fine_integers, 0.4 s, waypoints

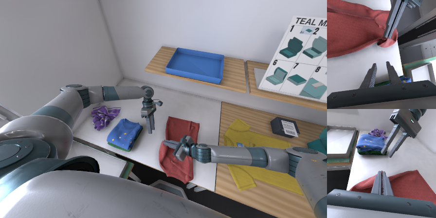R 408 99 876, 22 75 -62, 96 -28 0, 4. L 460 217 878, -46 -23 -86, -88 3 47, 36. Base. Head 18 52. Camera 127 24 1594, 58 19 -79, 31 -95 0
40788,9852,87605,-19518,-14603,-9481,393,46017,21730,87785,18736,-18294,-2416,3616,0,0,0,3151,9093

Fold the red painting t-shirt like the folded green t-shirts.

40718,9797,88689,-19483,-14622,-9472,578,46713,21123,87702,14764,-20171,-1587,3616,0,-1,1,3152,9091
